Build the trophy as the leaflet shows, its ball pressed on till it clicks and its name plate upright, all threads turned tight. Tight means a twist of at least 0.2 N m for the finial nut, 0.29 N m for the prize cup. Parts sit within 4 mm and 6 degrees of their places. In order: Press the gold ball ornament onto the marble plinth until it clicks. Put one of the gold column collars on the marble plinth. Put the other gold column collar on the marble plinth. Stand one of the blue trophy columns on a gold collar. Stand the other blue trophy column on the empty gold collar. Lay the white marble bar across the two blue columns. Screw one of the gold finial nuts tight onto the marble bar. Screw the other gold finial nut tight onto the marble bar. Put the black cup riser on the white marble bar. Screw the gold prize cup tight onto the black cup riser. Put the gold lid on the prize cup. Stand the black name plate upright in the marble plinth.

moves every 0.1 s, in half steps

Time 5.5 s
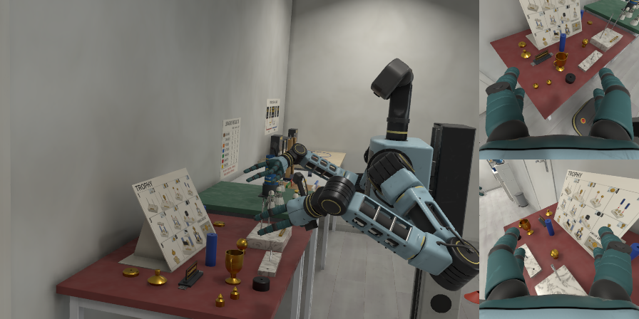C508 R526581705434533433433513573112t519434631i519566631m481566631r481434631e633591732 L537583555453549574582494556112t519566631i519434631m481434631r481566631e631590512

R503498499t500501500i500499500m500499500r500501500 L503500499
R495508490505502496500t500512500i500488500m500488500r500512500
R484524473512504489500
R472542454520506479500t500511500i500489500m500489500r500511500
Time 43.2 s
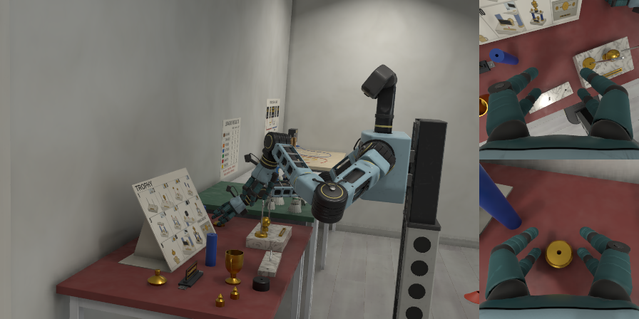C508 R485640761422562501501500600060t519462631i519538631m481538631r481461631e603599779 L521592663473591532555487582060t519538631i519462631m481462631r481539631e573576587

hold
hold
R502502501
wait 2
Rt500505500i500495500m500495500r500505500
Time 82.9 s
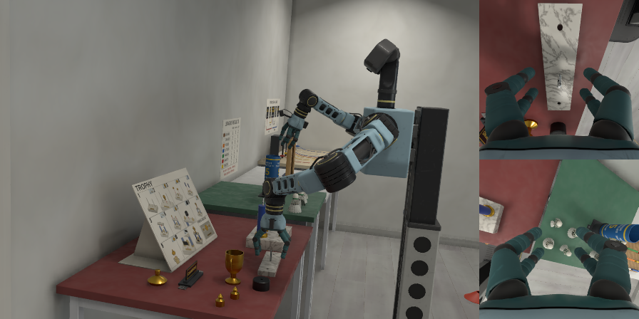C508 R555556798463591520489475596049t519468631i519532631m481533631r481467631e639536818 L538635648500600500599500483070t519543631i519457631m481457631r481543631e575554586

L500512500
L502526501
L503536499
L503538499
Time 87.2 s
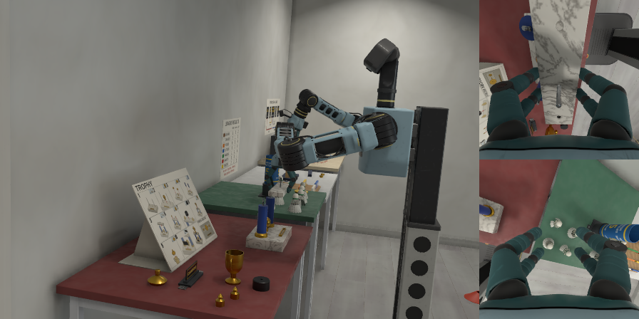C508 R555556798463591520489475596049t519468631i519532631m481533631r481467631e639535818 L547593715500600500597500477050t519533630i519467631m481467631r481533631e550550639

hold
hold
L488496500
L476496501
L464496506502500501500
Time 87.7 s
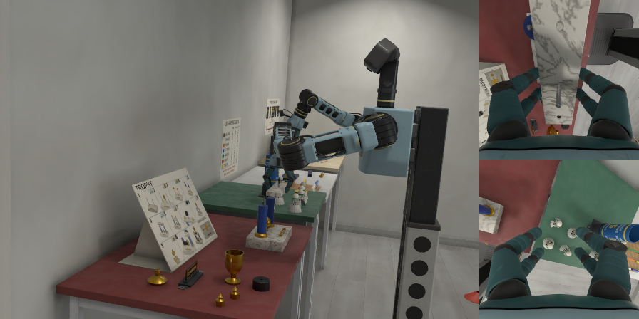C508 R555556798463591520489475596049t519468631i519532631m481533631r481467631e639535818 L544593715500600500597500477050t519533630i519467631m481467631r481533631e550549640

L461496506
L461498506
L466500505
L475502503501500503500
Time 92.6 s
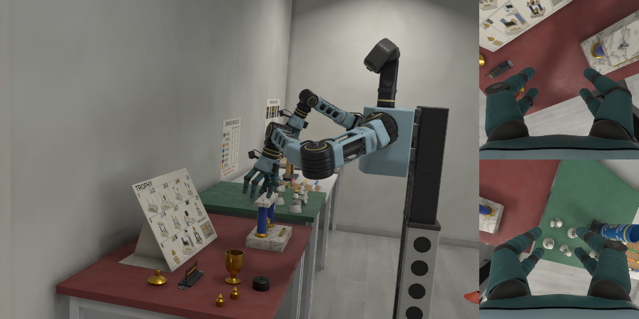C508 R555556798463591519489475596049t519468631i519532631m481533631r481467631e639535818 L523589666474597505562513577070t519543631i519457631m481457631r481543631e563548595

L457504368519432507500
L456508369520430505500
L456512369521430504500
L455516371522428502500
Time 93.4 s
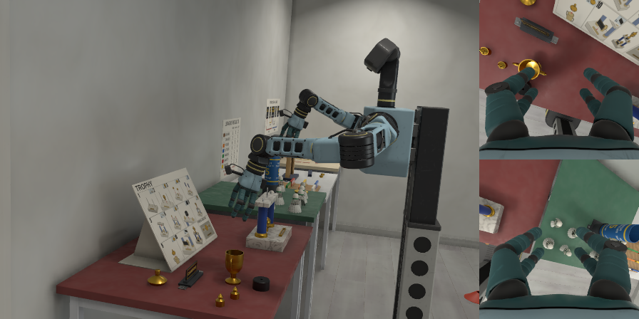C508 R555556798463591520489475596049t519468631i519532631m481533631r481467631e639535818 L507596622469595505478487597070t519543631i519457631m481457631r481543631e585536574

L463546378528410494500
L466554380528406489500
L476564384526400485500
L485574392526396481500
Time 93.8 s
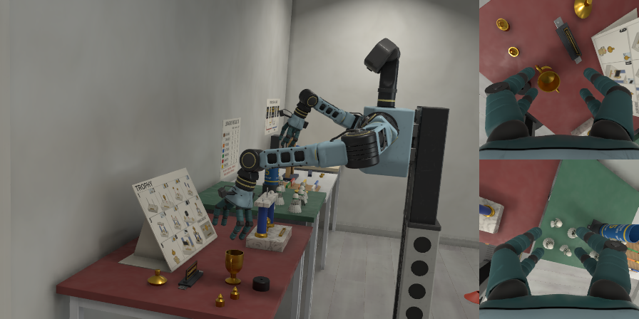C508 R555556798463591520489475596049t519468631i519532631m481533631r481467631e639535818 L502606601473596505429476566070t519543631i519457631m481457631r481543631e587535573

L502586402522392476500
L516598413517394473500
L533602431508408468500
L545602450502428466500
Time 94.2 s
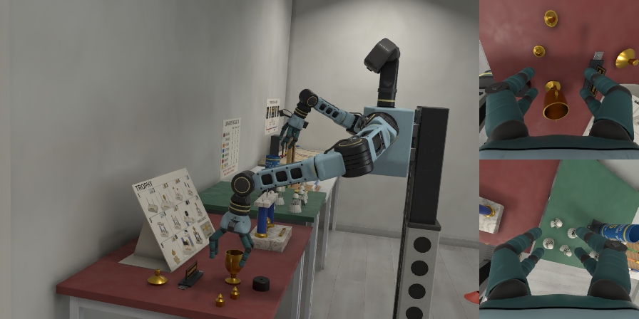C508 R555556798463591520489474596049t519468631i519532631m481533631r481467631e639535818 L505623586487599503401487511070t519543631i519457631m481457631r481543631e584542575

L543582468497460470500
L532558482495490478500
L517530492496504488500
hold
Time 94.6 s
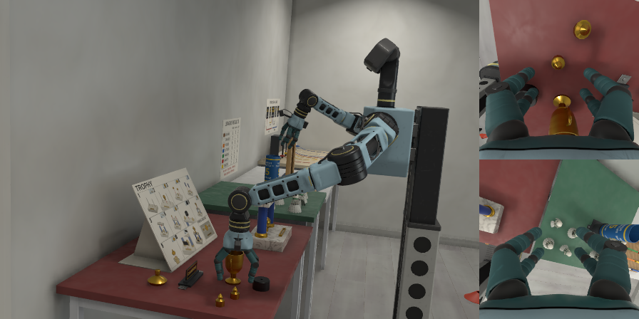C508 R554556798463591520489474596049t519468631i519532631m481533631r481467631e639535818 L510632582500600500400500501070t519543631i519457631m481457631r481543631e581547579

hold
hold
hold
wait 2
L502498504
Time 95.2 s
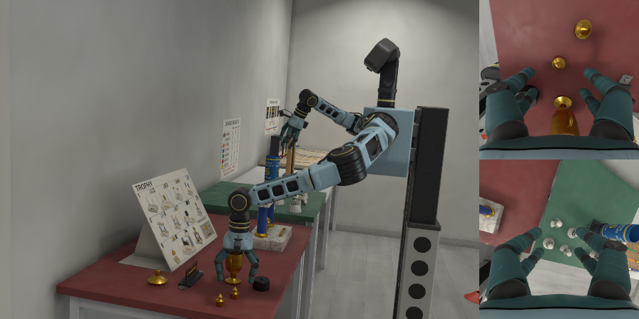C508 R555556798463591520489474596049t519468631i519532631m481533631r481467631e639535818 L510632583500600500400500502070t519543631i519457631m481457631r481543631e581548579

hold
hold
hold
L503504499t500493500i500506500m500506500r500494500
L503512499500502500500t500496500i500504500m500504500r500496500
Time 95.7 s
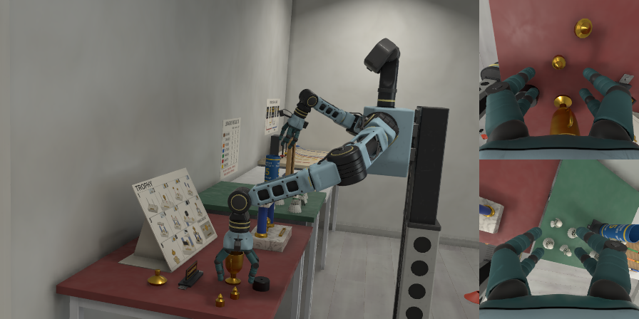C508 R555556798463591520489474596049t519468631i519532631m481533631r481467631e639535818 L510633583500600500400500502066t519540631i519459631m481459631r481541631e581548579

L502522501t500487499i500519498m500519498r500481498
L502530501t500495500i500505500m500505500r500495500
L503536499t500495500i500505500m500505500r500495500
L502538501t500491499i500511498m500512498r500489498
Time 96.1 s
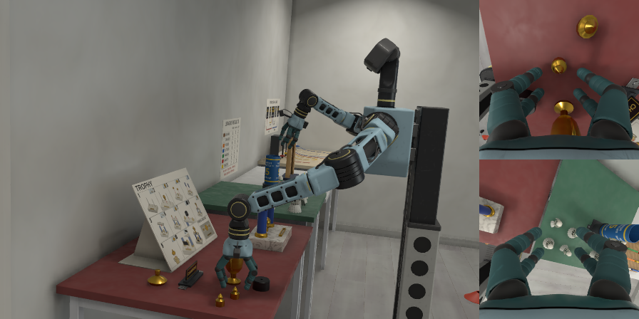C508 R555556798463591520489474596049t519468631i519532631m481533631r481467631e639535818 L510638583500600500400500503049t519533631i519468631m481468631r481532631e580550581

L503534499t500499500i500500501m500501500r500500501
L502528501i500499500m500499500r500502500
Lt500504501i500495501
Lr500503500
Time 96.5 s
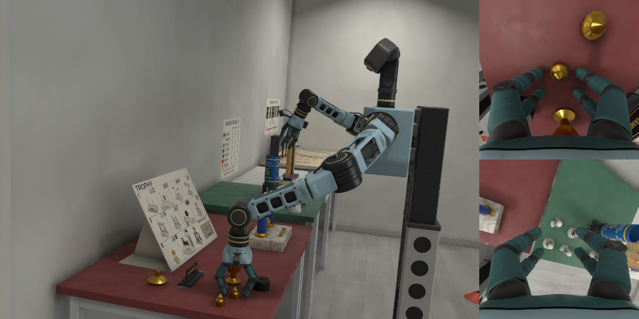C508 R555556798463591520489474596049t519468631i519532631m481533631r481467631e639535818 L510643583500600500400500503047t519532631i519469631m481469631r481532631e579553583

hold
hold
Lt500488500i500512500m500512500r500488500
hold
Lt500488500i500512500m500512500r500488500
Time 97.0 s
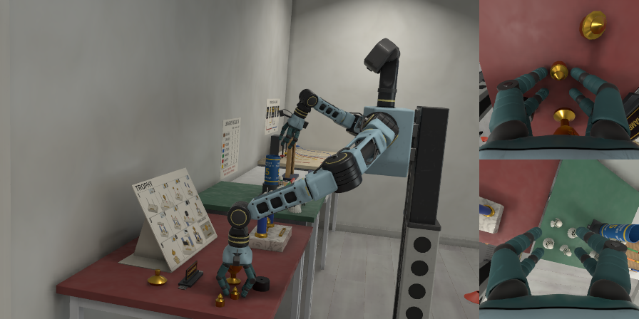C508 R555556798463591520489474596049t519468631i519532631m481533631r481467631e639535818 L510643583500600500400500503029t519522631i519477631m481477631r481523631e579553583

Lt500492500i500508500m500508500r500492500
Lt500493498i500511497m500510497r500489497
Lt500484493i500525488m500524489r500476489
Lt500475487i500538477m500534479r500466479
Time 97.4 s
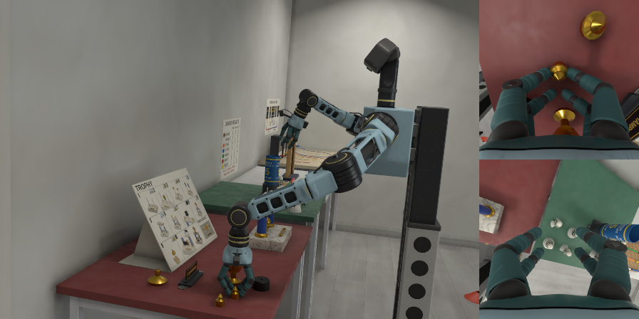C508 R555556798463591520489474596049t519468631i519532631m481533631r481467631e639535818 L510643583500600500400500503019t519517630i519482631m481493626r481507626e579553583

Lt500475487i500538476m500530481r500471481
L502492501t500475487i500538476m500523485r500477485
L502480501t500476488i500538477m500522486r500478486
L502456501500494500500
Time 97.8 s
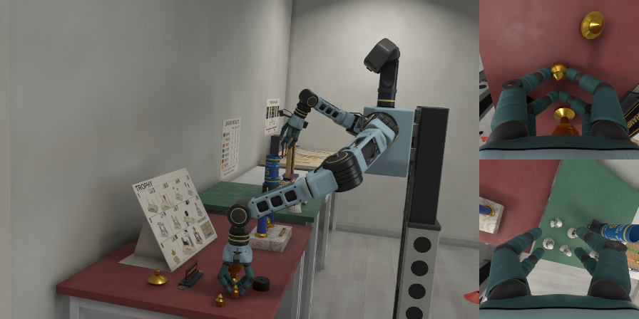C508 R554556798463591520489474596049t519468631i519532631m481533631r481467631e639535818 L510641583500600500400500503017t519516629i519482630m481495625r481505626e579553582

L503424499500484500500
L503394499500472500500
L502374501500460500500
L500364504501452498500
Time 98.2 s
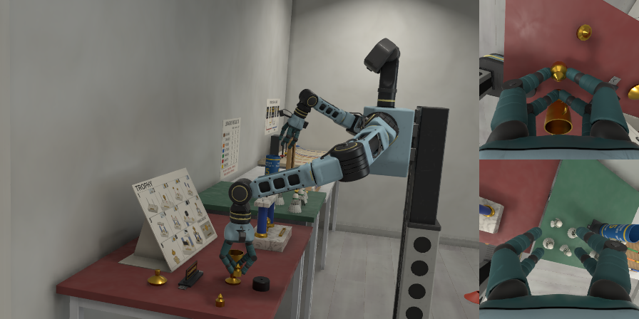C508 R555556798463591520489474596049t519468631i519532631m481533631r481467631e639535818 L510624583499600499401499485017t519516629i519482630m481495626r481505626e582545577

L497360508501446498500
L496360514501442498500
L493360522501436498500t500477489m500521486r500478486
L491368537501432498500
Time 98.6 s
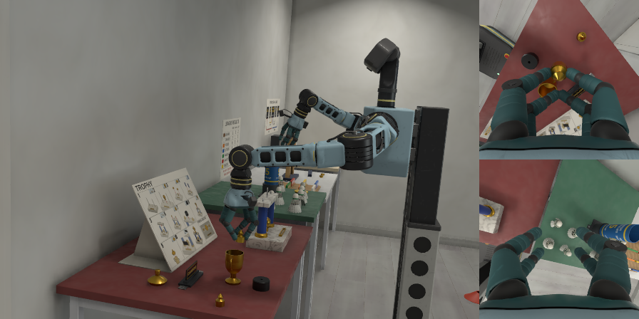C508 R555556798463591520489474596049t519468631i519532631m481533631r481467631e639535818 L509600586499600499412499452017t519516629i519482630m481495626r481505626e585537574

L488382556501428498500
L489408582501432498500
L487438608501438498500e457508527
L489468627501450498500i500537478m500521487e449518537
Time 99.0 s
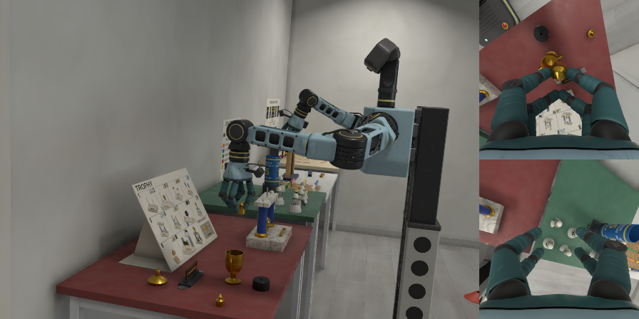C508 R555556798463591520489474596049t519468631i519532631m481533631r481467631e639535818 L506585600500600500438500422017t519516629i519482630m481495626r481505626e580537577

L494490638501462498500
L500502641501474498500
L505508640502480501500t500478490r500479487
L509506640502486501500
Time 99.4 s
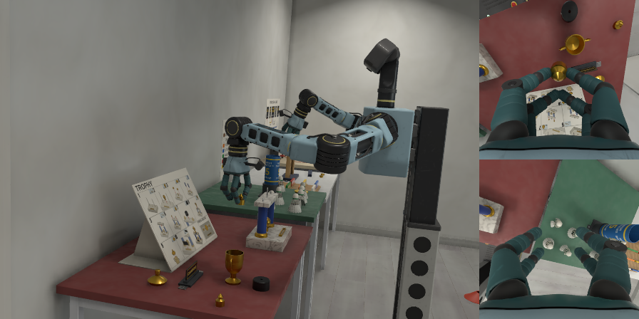C508 R554556798463591520489474596049t519468631i519532631m481533631r481467631e639535818 L505585625500600500451500413018t519516630i519482630m481495626r481505626e571541584

L513504638502488501500r500480487
L515502639503490499500i500536479
L518498638503492499500m500520487
L519494636500494500500
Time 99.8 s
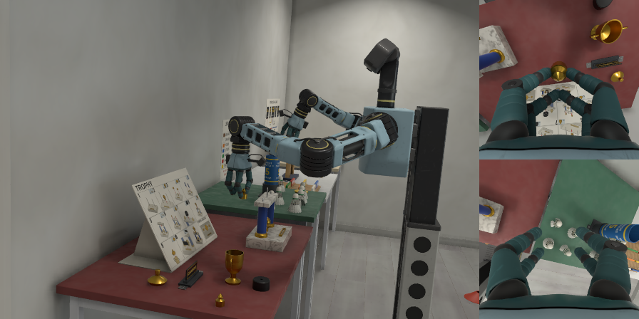C508 R555556798463591520489474596049t519468631i519532631m481533631r481467631e639535818 L507586649501600500457500410018t519516630i519482630m481495626r481505626e562546595

L521492638500496500500e452502581
L523488637502496501500e453490584
L526486636502496501500e457480584
L527484635502496501500e461478589
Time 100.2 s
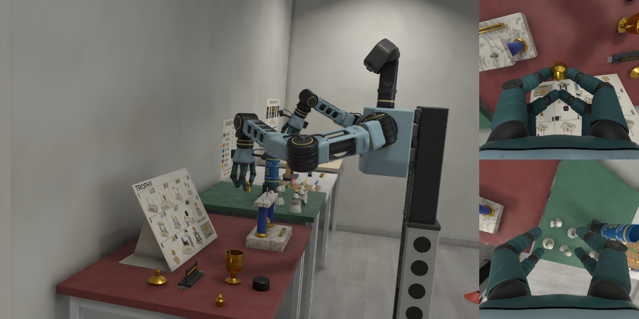C508 R555556798463591520489474596049t519468631i519532631m481533631r481467631e639535818 L511584673500600500459500409018t519516630i519482630m481495626r481505626e554545609

L530484634e468484598
L532486635502496501500t500479491m500520488r500481488e475490605
L533486633e482490609
L535490633502496501500
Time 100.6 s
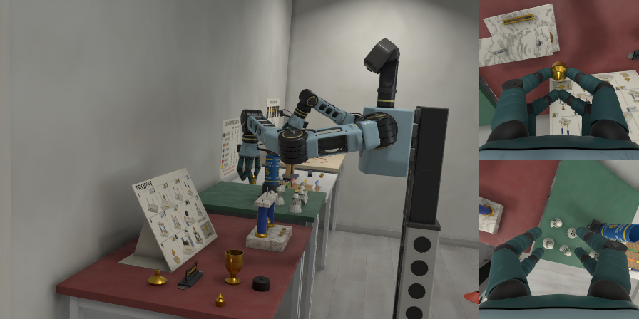C508 R555556798463591520489474596049t519468631i519532631m481533631r481467631e639535818 L515582697500600499461500408018t519517630i519483630m481495626r481505626e549542627

L538496632502496501500
L542504630502496501500i501534480m500519488
L545514629502494501500
L546526623502494501500
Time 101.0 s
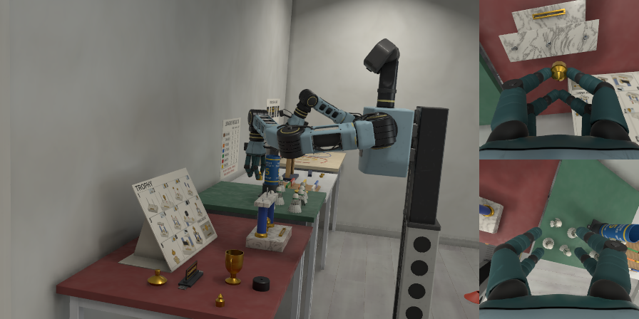C508 R555556798463591520489474596049t519468631i519532631m481533631r481467631e639535818 L522583720500600499464499407018t519517630i519483630m481495626r481505626e549541647

L548540617502492501500
L545546598503492502500t499479491i501534481m500518489r500482489
L537544577503492502500i501533481
L526532549503492502500i501533481
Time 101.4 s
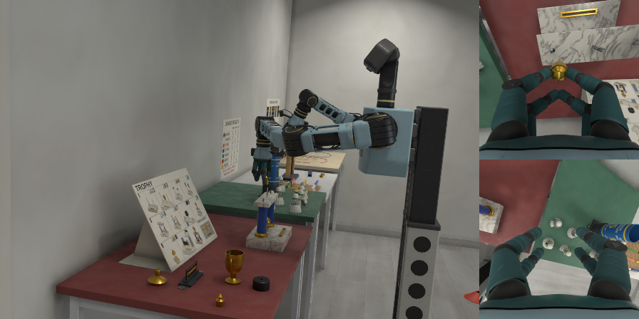C508 R555556798463591520489475596049t519468631i519532631m481533631r481467631e639536818 L529590737500600499469499405018t518517630i519483630m481495626r481505626e555541664

L514518523i501533481
Lt500480491i501533481
hold
hold
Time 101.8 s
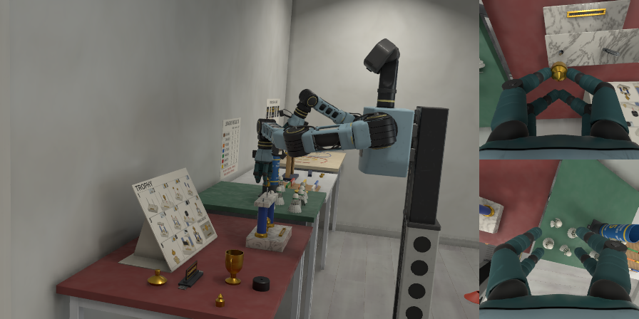C508 R555556798463591520489475596049t519468631i519532631m481533631r481467631e639536818 L530592739500600500470500405018t518517630i519483630m481495626r481505626e556542667

hold
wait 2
L501500494
hold
hold
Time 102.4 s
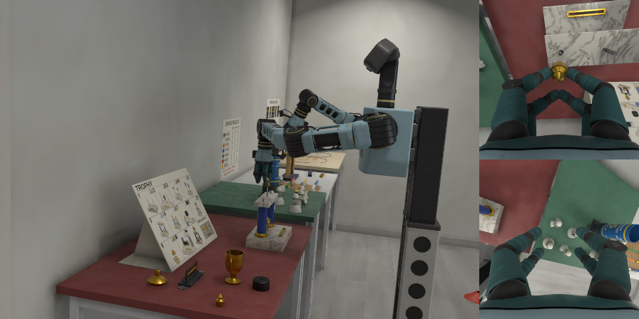C508 R555556798463591520489475596049t519468631i519532631m481533631r481467631e639536818 L530592739500600500470500405018t518517630i519483630m481495626r481505626e556542666

hold
L502498497
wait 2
L509498494500492500500
L516498489500482500500
L520500487500476500500
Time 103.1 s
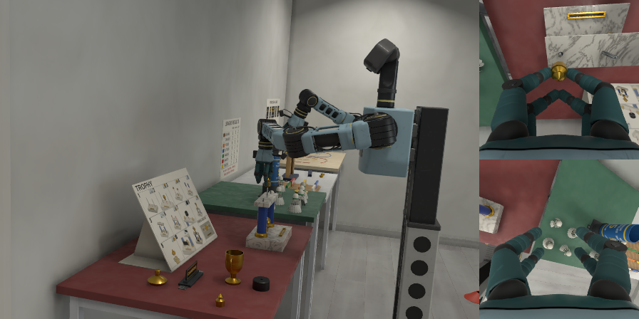C508 R555556798463591520489475596049t519468631i519532631m481533631r481467631e639536818 L531592738500600500474500403018t518517630i519483630m481495626r481505626e556543665

L521502485500474500500
L517506487501478498500
L514508490501484498500
L510508492500490500500
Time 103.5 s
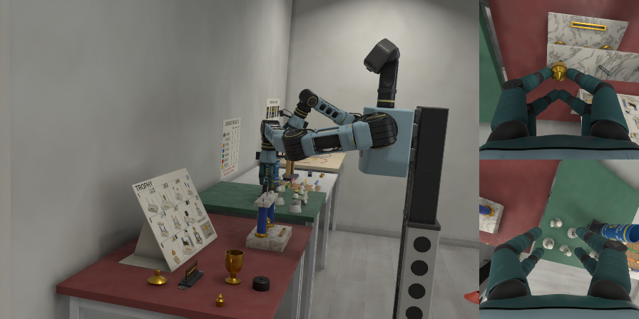C508 R555556798463591520489475596049t519468631i519532631m481533631r481467631e639535818 L534593736500600500487500401018t518517630i519483630m481495626r481505626e555545662

L506508494498494499500
L505508496
L502510497
L502510497
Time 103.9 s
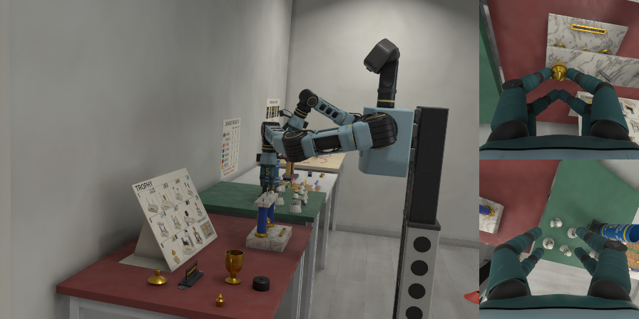C508 R555556798463591520489475596049t519468631i519532631m481533631r481467631e639535818 L534595736500600500490500401018t518517630i519483630m481495626r481505626e555546662

L502512497
L502514497
L501516498502500501500
L501514498
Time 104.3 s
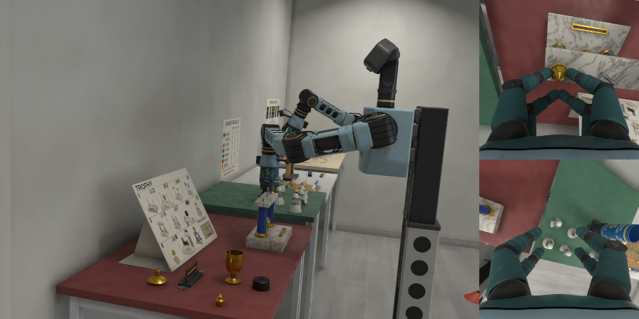C508 R555556798463591520489475596049t519468631i519532631m481533631r481467631e639535818 L534597736500600500490500401018t518517630i519483630m481495626r481505626e555547662

hold
hold
hold
hold
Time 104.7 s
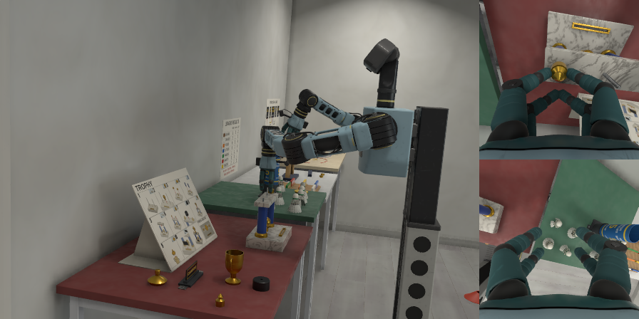C508 R555556798463591520489475596049t519468631i519532631m481533631r481467631e639535818 L534599736500600500490500401018t518517630i519483630m481495626r481505626e555547662

L507500504500546500500
L509500512500594500500
L511500516500628500500
L517500515500640500500
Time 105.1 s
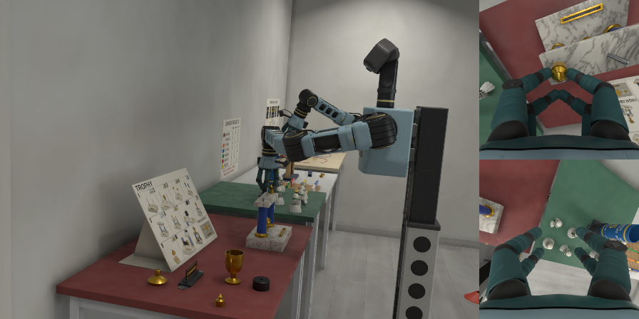C508 R555556798463591520489475596049t519468631i519532631m481533631r481467631e639535818 L535599738500600500441500419018t518517630i519483630m481495626r481505626e556546664

L520500513500642500500i500534480
L522500509499642502500
L524500503502642501500
L524500499502642501500
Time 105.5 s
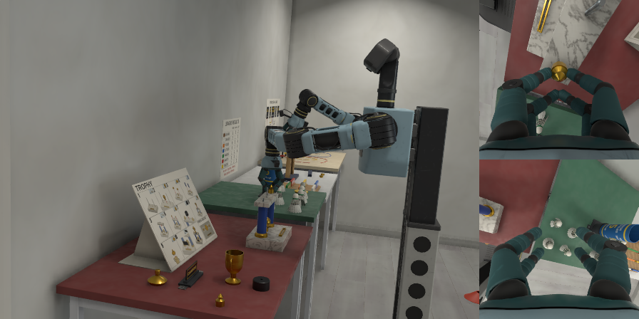C508 R555556798463591520489475596049t519468631i519532631m481533631r481467631e639535818 L538599740500600500400500491018t518517630i519483630m481495626r481505626e556543665

L525500494500642500500
L522500490500642500500t500479491m500519488r500481488
L520500487500640500500e495500490
L518500483500640500500
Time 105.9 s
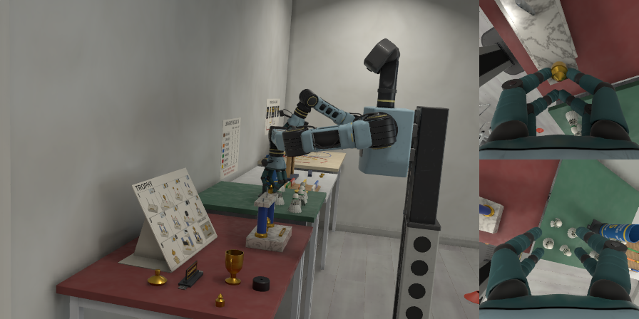C508 R555556798463591520489475596049t519468631i519532631m481533631r481467631e639536818 L542599739500600500427500569018t518517630i519483630m481495626r481505626e555542664

L513500480500640500500
L509500478500642500500
L506498475500640500500
L500500477500640500500
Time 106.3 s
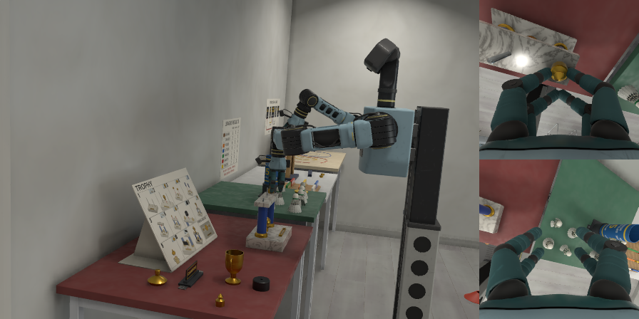C508 R555556798463591520489475596049t519468631i519532631m481533631r481467631e639535818 L544599735500600500503500600018t518517630i519483630m481495626r481505626e553541660

L496500476500640500500
L492498479500642500500
L488498481500642500500
L484498483498642499500
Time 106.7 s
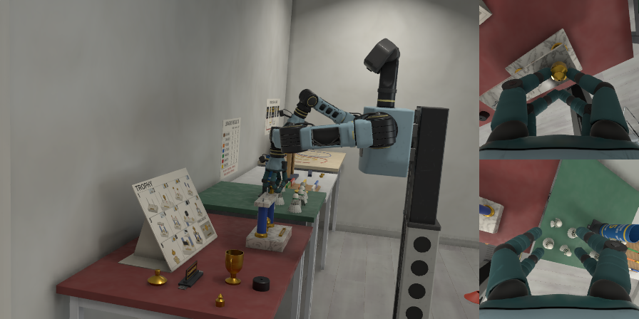C508 R555556798463591520489475596049t519468631i519532631m481533631r481467631e639535818 L542599732500600500577500564018t518517630i519483630m481495626r481505626e551539656

L481498488498642499500
L481498493500640500500
L480498497500640500500
L480500502500642500500
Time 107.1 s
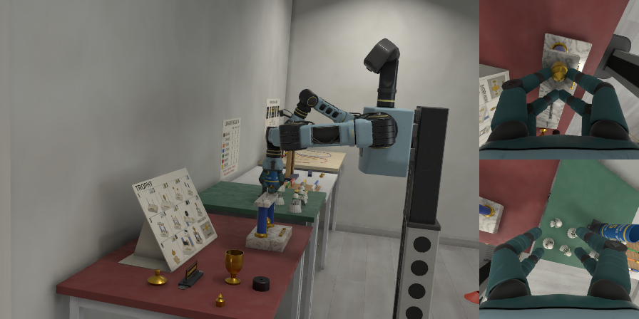C508 R555556798463591520489475596049t519468631i519532631m481533631r481467631e639535818 L538599731500600500599500485018t518517630i519483630m481495626r481505626e550537655

L481498507500642500500
L485498509500634500500
L491498506500594500500
L498498503500550500500
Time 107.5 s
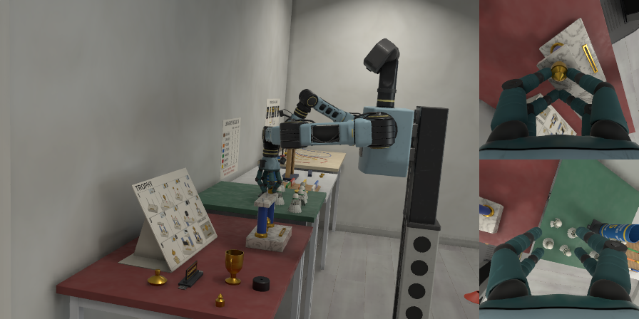C508 R555557798463591520489475596049t519468631i519532631m481533631r481467631e639535818 L535599732500600500566500425018t518517630i519483630m481495626r481505626e551536657

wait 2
Li499534481m500518489r500482489
Lt500484494i499526487m500514492r500486492
Lt500495499i500510497m500505498r500495498
Lt500501500i500499500m500499500r500501500
Lt500503500i500497500m500497500r500503500
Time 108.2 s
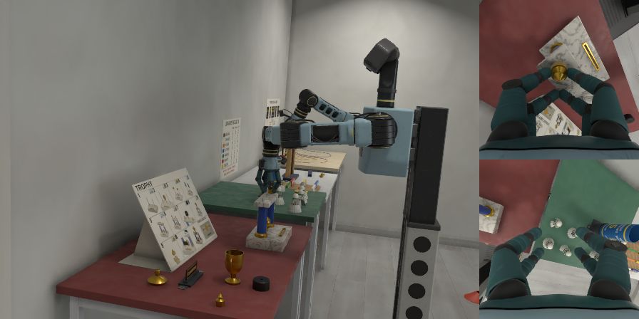C508 R555556798463591520489475596049t519468631i519532631m481533631r481467631e639535818 L535599733500600500563500422020t518518630i519482631m481494627r481506627e551536658

Lt500505500i500495500m500495500r500505500
Lt500507500i500494500m500488502r500512502
Lt500504500m500487503r500513503
Li500498500m500488503r500512503
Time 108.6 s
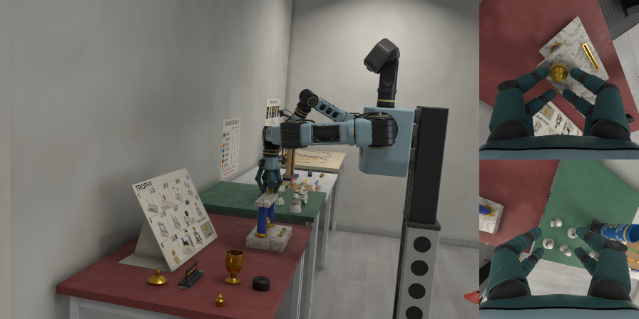C508 R555556798463591520489475596049t519468631i519532631m481533631r481467631e639535818 L535599733500600500563500422032t518524630i519476631m481485628r481516628e551536658

L502500497502492501500m500492502r500508502
L507496493502452501500t500500501m500495502r500505502
L512492489500408500500m500497501
L519492488500376500500m500498501r500502501e498512487
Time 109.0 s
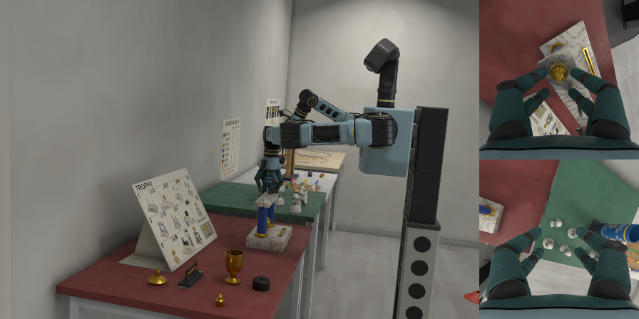C508 R555556798463591520489475596049t519468631i519532631m481533631r481467631e639535818 L536598732500600500580500440033t518524631i519475631m481477631r481523631e551536657

L521494489500364500500e499514494
L523498493500360500500
L524498499500358500500
L524500503500358500500
